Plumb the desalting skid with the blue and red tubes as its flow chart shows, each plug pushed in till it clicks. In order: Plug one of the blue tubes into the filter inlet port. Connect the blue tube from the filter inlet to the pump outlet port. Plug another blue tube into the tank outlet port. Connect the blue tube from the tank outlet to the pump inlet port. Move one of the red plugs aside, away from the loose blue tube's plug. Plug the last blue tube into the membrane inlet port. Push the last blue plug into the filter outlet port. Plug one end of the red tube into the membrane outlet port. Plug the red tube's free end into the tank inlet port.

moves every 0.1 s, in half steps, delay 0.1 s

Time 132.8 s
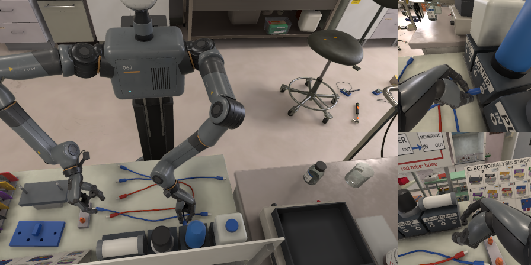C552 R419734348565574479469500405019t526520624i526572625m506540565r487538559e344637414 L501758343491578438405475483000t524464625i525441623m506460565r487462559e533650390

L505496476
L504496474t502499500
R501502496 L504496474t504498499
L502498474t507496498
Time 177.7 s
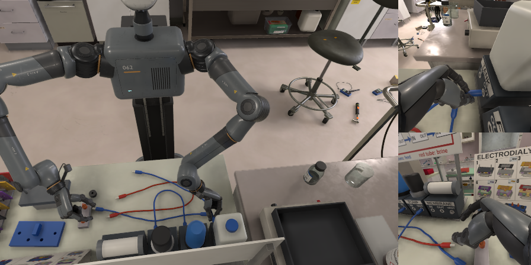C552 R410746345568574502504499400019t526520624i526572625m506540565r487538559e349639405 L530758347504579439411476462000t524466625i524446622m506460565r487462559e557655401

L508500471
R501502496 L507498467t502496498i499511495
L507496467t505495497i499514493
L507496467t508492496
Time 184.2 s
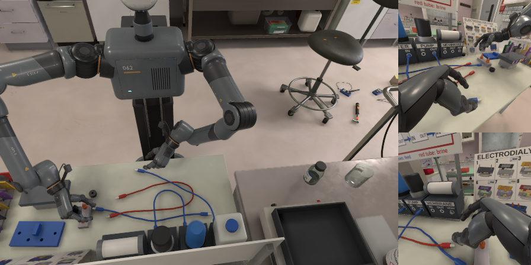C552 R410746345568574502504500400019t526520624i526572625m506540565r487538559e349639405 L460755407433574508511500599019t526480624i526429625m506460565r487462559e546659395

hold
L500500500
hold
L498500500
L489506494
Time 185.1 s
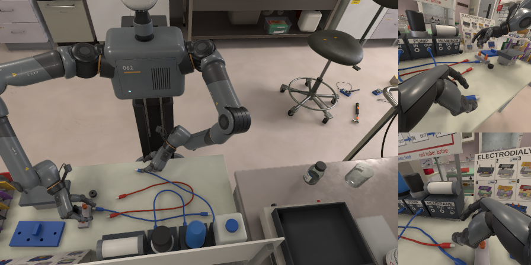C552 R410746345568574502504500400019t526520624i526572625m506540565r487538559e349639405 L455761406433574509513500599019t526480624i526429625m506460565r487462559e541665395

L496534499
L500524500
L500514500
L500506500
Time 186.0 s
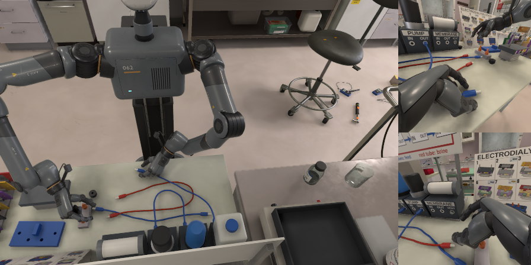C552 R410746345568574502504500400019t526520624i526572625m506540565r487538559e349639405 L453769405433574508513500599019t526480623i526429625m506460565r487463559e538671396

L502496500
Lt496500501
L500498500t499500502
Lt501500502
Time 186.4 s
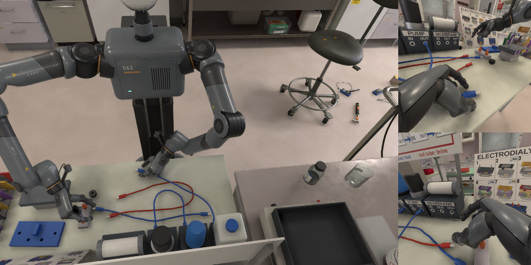C552 R410746345568574502504500400019t526520624i526572625m506540565r487538559e349639405 L454768405433574509513500599019t523479624i526429625m506460565r487462559e539671396

Lt504500502
Lt506498500i499507500
Lt503489499i499507501
Lt499484499i499507501
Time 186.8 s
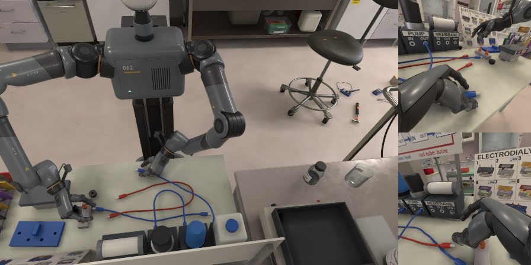C552 R410746345568574502504500400019t526520624i526572625m506540565r487538559e349639405 L454768405433574509513500599015t528478625i525432625m506460565r487462559e539671396

Lt497487499i499508500
Li499507499
Lt499496499i499506499
Lt499494498i499508498
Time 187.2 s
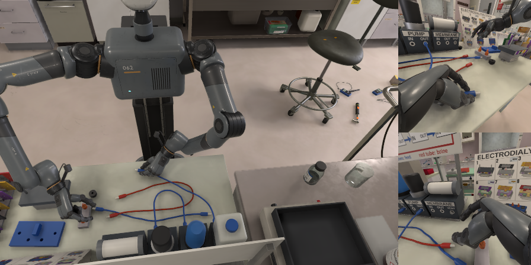C552 R410746345568574502504500400019t526520624i526572625m506540565r487538559e349639405 L453768405433574508513500599000t525466625i525439626m506460565r487462559e539671396

Lt499491497
Lt499488496
Lt499485495
Lt500483494
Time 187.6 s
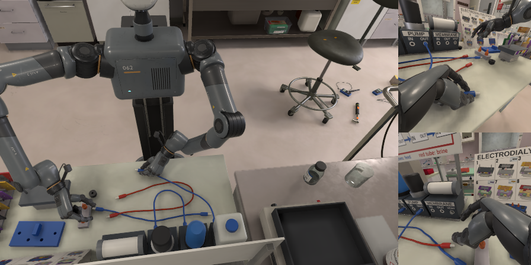C552 R410746345568574502504500400019t526520624i526572625m506540565r487538559e349639405 L453768405433574508513500599000t525465624i525439626m506460565r487462559e539671396

Lt501481494
hold
hold
hold
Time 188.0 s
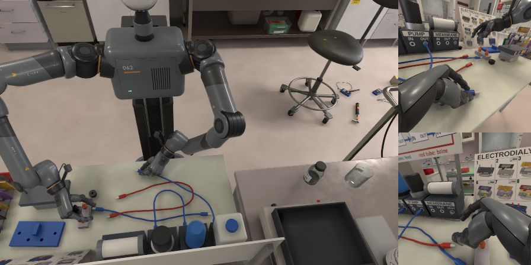C552 R410746345568574502504500400019t526520624i526572625m506540565r487538559e349639405 L454768405433574508513500599000t525461624i525436627m506460565r487462559e539671396

L500490498
L502474498500498500500
L505452495502488498500
L510436489506476499500
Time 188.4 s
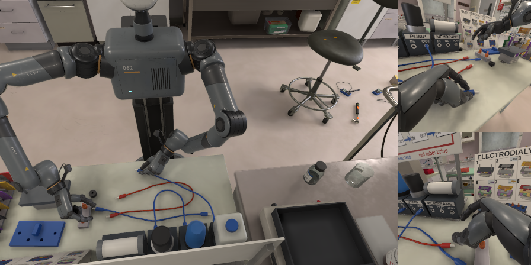C552 R410746345568574502504500400019t526520624i526572625m506540565r487538559e349639405 L454766405433574508512500599000t525458623i525435627m506460565r487462559e540669395

L512440485508468499500
L514454486508466499500
L517462480508464499500
L519466476508464499500
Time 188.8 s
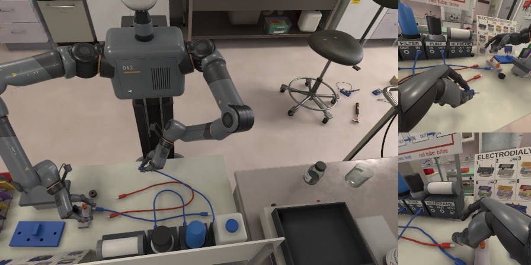C552 R410746345568574502504499400019t526520624i526572625m506540565r487538559e349639405 L457752401433574496487494599000t525458623i525435627m506460565r487462559e544663396

L520468474508464501500
L522472473508464501500
L522478469508464501500
L523482467508464503500
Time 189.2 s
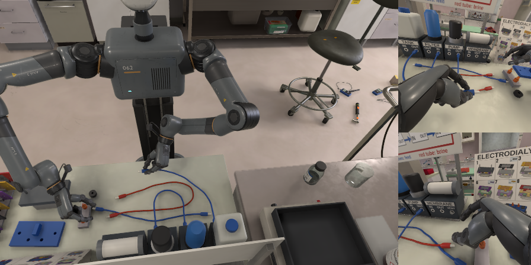C552 R410746345568574502504500400019t526520624i526572625m506540565r487538559e349639405 L461746395435575484464488593000t525458623i525435627m506460565r487462559e549661397

L523484465508464503500
L525488465508464503500
L525492465507464505500
L525494463507464505500
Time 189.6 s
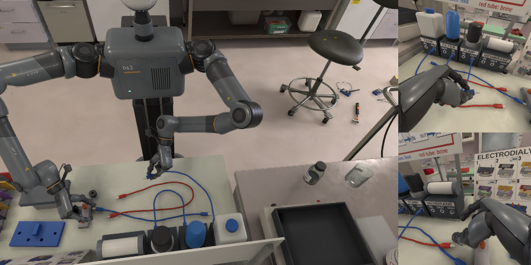C552 R410746345568574502504500400019t526520624i526572625m506540565r487538559e349639405 L467743386440574470438481576000t525458623i525435627m506460565r487462559e552661399

L523496461507464505500
L523500461505464505500
L523502461505464505500
L523504463505464507500
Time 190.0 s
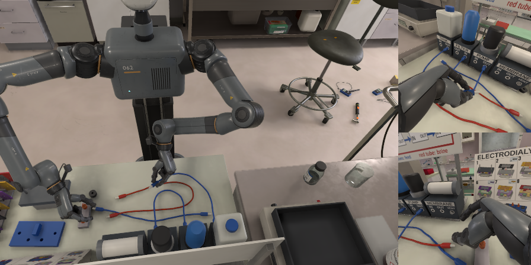C552 R410746345568574502504500400019t526520624i526572625m506540565r487538559e349639405 L472742377447574458421474556000t525458623i525435627m506460565r487462559e554662400

L521506463505462507500
L521508463505462507500
L521510463505464507500
L519514462503464508500
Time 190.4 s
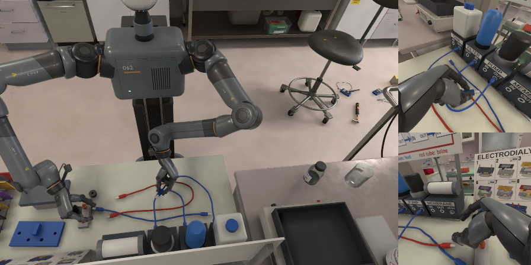C552 R410746345568574502504500400019t526520624i526572625m506540565r487538559e349639405 L477743368456573447410468530000t525458623i525434627m506460565r487462559e554665401

L517514462503464508500e493526505
L517516464503464506500
L517520464501464508500
L515522464501464508500
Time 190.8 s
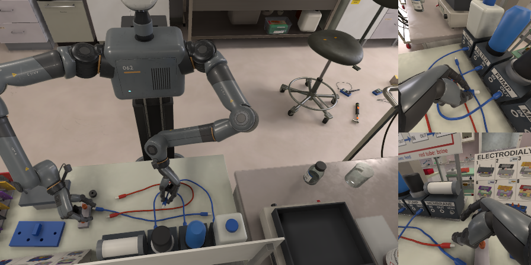C552 R410746345568574502504500400019t526520624i526572625m506540565r487538559e349639405 L481747360467572438408462504000t525458623i525434627m506460565r487462559e553670402

L513526461501466508500
L512530459501468508500
L509536461499476506500
L509536465500488502500
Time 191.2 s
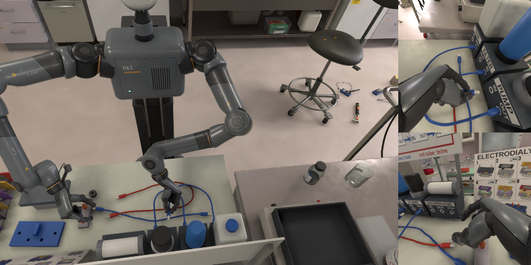C552 R410746345568574502504500400019t526520624i526572625m506540565r487538559e349639405 L485753350479570432412456481000t525458623i525434627m506460565r487462559e549676402

L507522479500496500500
L503506492
L500500500
hold
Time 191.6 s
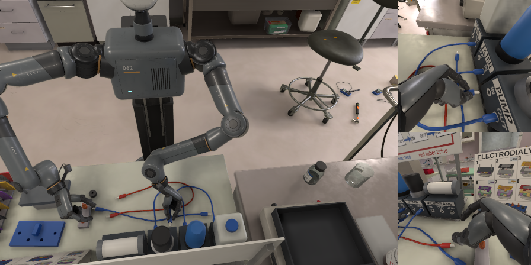C552 R410746345568574502504500400019t526520624i526572625m506540565r487538559e349639405 L486757346481570431413456479000t525458623i525434627m506460565r487462559e546678402

L500498500
L499494492506498501500
L498490484510496501500
L495488479512494502500
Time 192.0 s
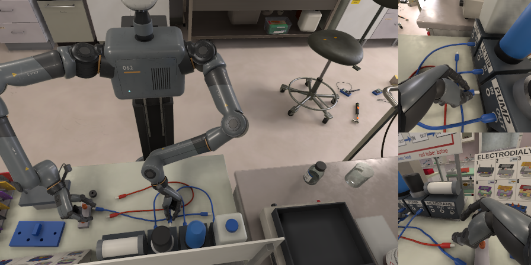C552 R410746345568574502504500400019t526520624i526572625m506540565r487538559e349639405 L486757346481571432413456477000t525458623i525434627m506460565r487462559e546678401

L495488479512494502500
L496492481
L502498486
L504500488
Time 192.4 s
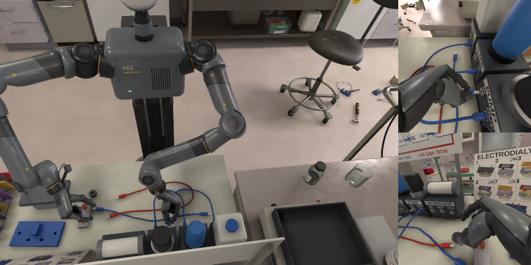C552 R410746345568574502504500400019t526520624i526572625m506540565r487538559e349639405 L485755341483576437415457471000t525458623i525434627m506460565r487462559e543676400

L501498490
hold
L500500498
hold
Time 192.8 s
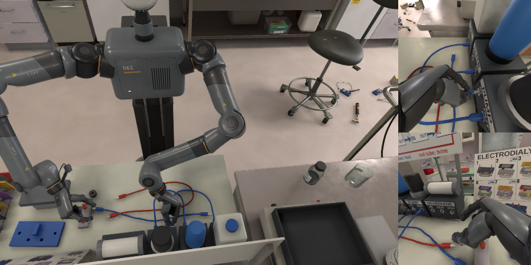C552 R410746345568574502504500400019t526520624i526572625m506540565r487538559e349639405 L485755339483576437415457471000t525457623i525434627m506460565r487462559e543676399

hold
L501500494
L502500488
L502498486
L500498484
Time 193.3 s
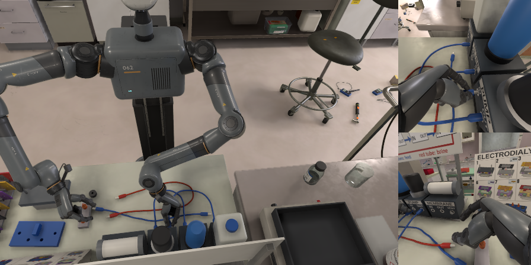C552 R410746345568574502504499400019t526520624i526572625m506540565r487538559e349639405 L485755339483576437415457471000t524457623i525434627m506460565r487462559e542676399

hold
hold
hold
L499500490
L497498490
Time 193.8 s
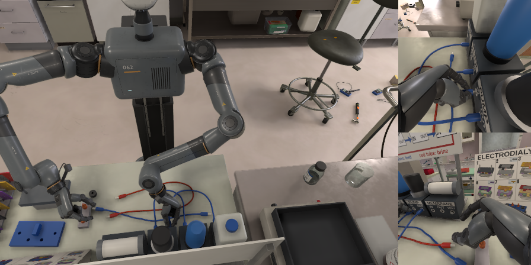C552 R410745345568574502504499400019t526520624i526572625m506540565r487538559e349639405 L485755338483576437415457471000t523455622i525433627m506460565r487462559e542676399

L497500490
L499502490
L503504490
L505502495
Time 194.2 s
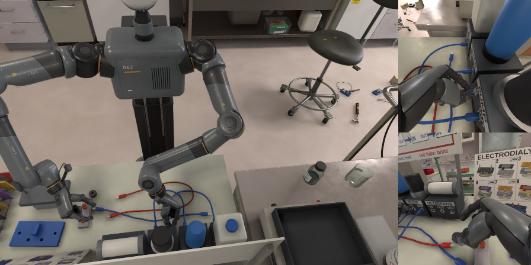C552 R410745345568574502504499400019t526520624i526572625m506540565r487538559e349639405 L485755337484576437415457471000t524455622i525433627m506460565r487462559e541676399

L505498495
L503496494
L501496494
L499498494
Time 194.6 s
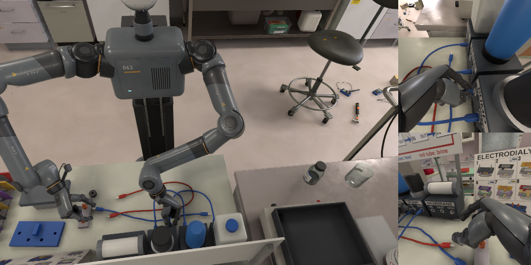C552 R410745345568574502504499400019t526520624i526572625m506540565r487538559e349639405 L485754337483576437415457471000t523455622i525433627m506460565r487462559e542676399

L497498494
L497500494
L497502494
L499504494
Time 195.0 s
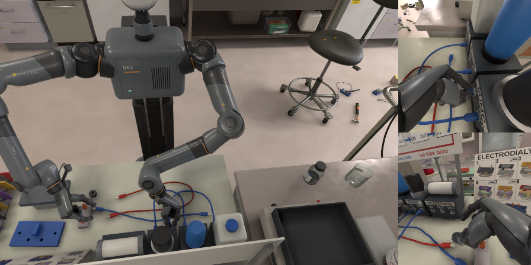C552 R410745345568574502504499400019t526520624i526572625m506540565r487538559e349639405 L485754337483576437415457471000t524455622i525433627m506460565r487462559e541676399

L503504494
L505502495
L505500495
L503498494
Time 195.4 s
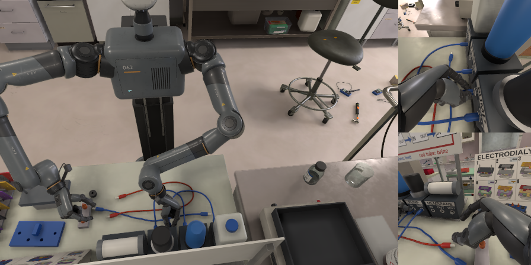C552 R410745345568574502504499400019t526520624i526572625m506540565r487538559e349639405 L485755337483576437415457471000t523455622i525433627m506460565r487462559e541676399

hold
L499498494
hold
hold
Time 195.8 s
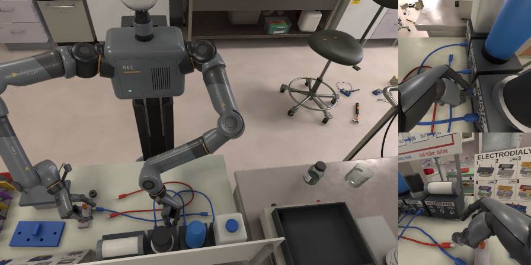C552 R410745345568574502504499400019t526520624i526572625m506540565r487538559e349639405 L485755337483576437415457471000t523455622i525433627m506460565r487462559e542676399

L501500494
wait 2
L500500498
L500500502
L500500502
hold
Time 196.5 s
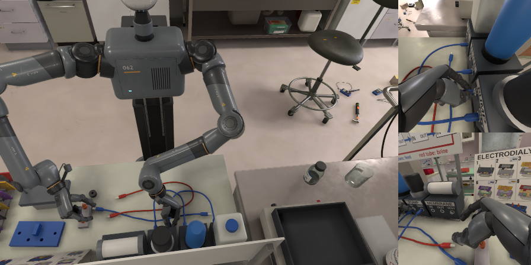C552 R410746345568574502504500400019t526520624i526572625m506540565r487538559e349639405 L485754337483576437415457471000t524455622i525433627m506460565r487462559e542676399

L500498502
hold
Lt502510502i500497500
Lt506518501i501493500
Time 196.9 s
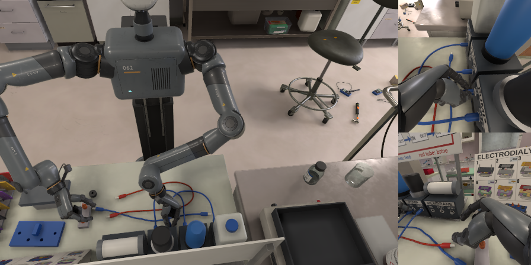C552 R410746345568574502504500400019t526520624i526572625m506540565r487538559e349639405 L485754337483576437415457471000t524455622i525433627m506460565r487462559e542676399

Lt508517500
Lt502517500i501493499
Lt497507501i500500499
Lt495502501i500504499
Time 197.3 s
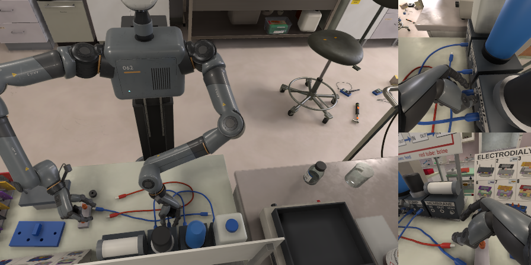C552 R410746345568574502504500400019t526520624i526572625m506540565r487538559e349639405 L485754337483576437415457471012t531471623i526427627m506460565r487462559e542676399

Li499506499
hold
Li500502499
hold
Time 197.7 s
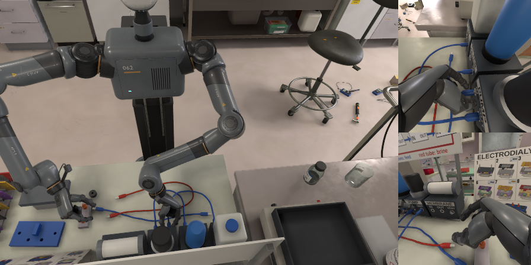C552 R410746345568574502504500400019t526520624i526572625m506540565r487538559e349639405 L485754337483576437415457471013t526476624i525432625m506460565r487462559e542676399

hold
L504514519
L506524533
L505518525
L503506508
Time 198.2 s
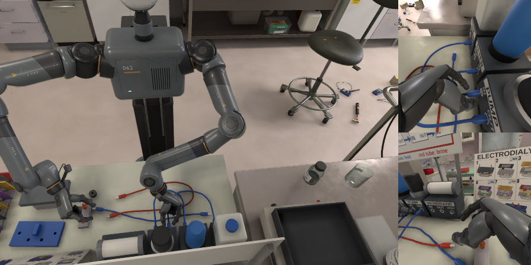C552 R410746345568574502504500400019t526520624i526572625m506540565r487538559e349639405 L486757341483576437415457471013t526476624i525432625m506460565r487462559e543677400

hold
hold
Lt499492500i499507500
Lt499487500i499513497
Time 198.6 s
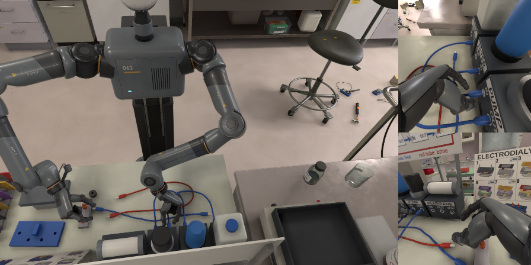C552 R410746345568574502504500400019t526520624i526572625m506540565r487538559e349639405 L486758342483576437415457471013t526476624i525432625m506460565r487462559e543677400

Li499513497
Lt500487499i499513496
Lt501483497i499513495
Lt502479494i499514493
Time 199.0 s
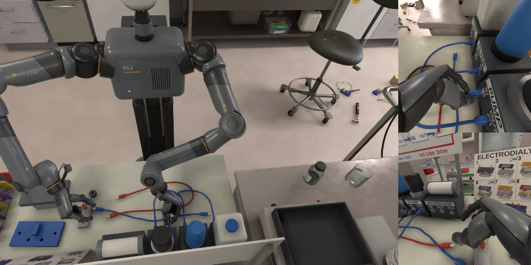C552 R410746345568574502504500400019t526520624i526572625m506540565r487538559e349639405 L486758342483576437415457471000t524467625i524442623m506460565r487462559e543677400

Lt502477492i499515493
Lt502481494
Lt503484494i499515493
Lt504487495
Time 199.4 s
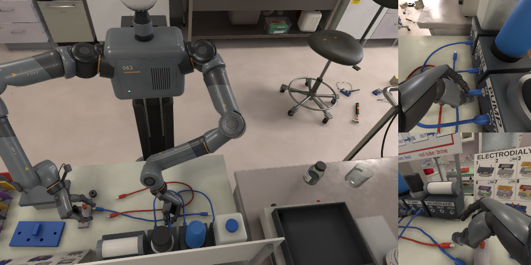C552 R410746345568574502504500400019t526520624i526572625m506540565r487538559e349639405 L486758342483576437414457471000t524464625i525442623m506460565r487462559e543677400

hold
hold
L501498492
L500496484
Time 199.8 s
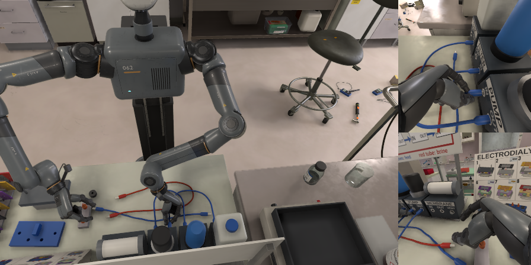C552 R410746345568574502504500400019t526520624i526572625m506540565r487538559e349639405 L486758342483576437414457471000t524466625i524443623m506460565r487462559e543677400

L501496478
L502496474
L502496472
L502496470t502494499
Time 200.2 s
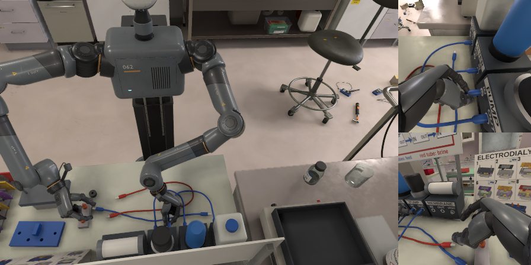C552 R410745346568574502504499400019t526520624i526572625m506540565r487538559e349639405 L485757341483576437414457471000t524466625i524444622m506460565r487462559e542677400

L502498470t503491498
L502500470t504488496
L502500470498500502500t506484495
Lt506481493
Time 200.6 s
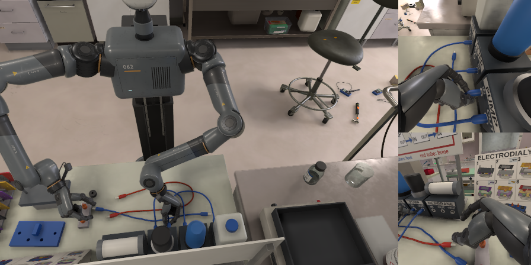C552 R410745346568574502504499400019t526520624i526572625m506540565r487538559e349639405 L485757340483576438415457471000t523467625i524444622m506460565r487462559e542677400

Lt507478492
L501500476
L503498478
hold
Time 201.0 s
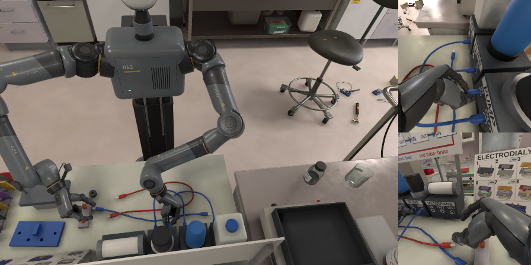C552 R410745346568574502504499400019t526520624i526572625m506540565r487538559e349639405 L485758339483576438415457471000t525465624i525443622m506460565r487462559e542677400

L503498480
L501498492
L499500506
L499500510
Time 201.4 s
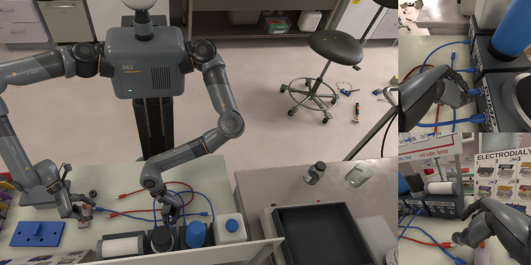C552 R410745345568574502504499400019t526520624i526572625m506540565r487538559e349639405 L485758340483576437415456471000t526465624i525442622m506460565r487462559e542677400

L499500510t498496499
Lt496494499
Lt495491498
Lt496486496i499512494
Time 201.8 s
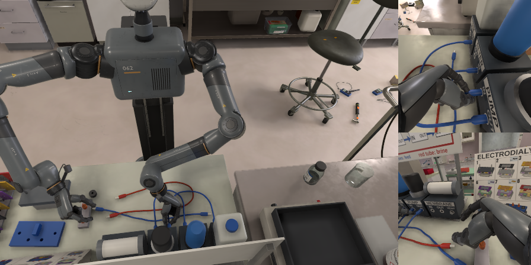C552 R410746345568574502504500400019t526520624i526572625m506540565r487538559e349639405 L486758341483576437415457471000t524467625i524446621m506460565r487462559e543677400

Lt500484495i499512494
Lt503501499i501494501
Lt510516499i501493500
Lt513517499i501493500
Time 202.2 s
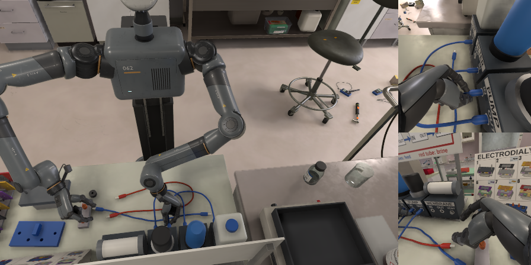C552 R410746345568574502504500400019t526520624i526572625m506540565r487538559e349639405 L486758341483576437415456471000t521463624i524446621m506460565r487462559e543677400

Lt511520499i501493500
Lt500510500i501488502
Lt494502501i501489503
Lt493497501
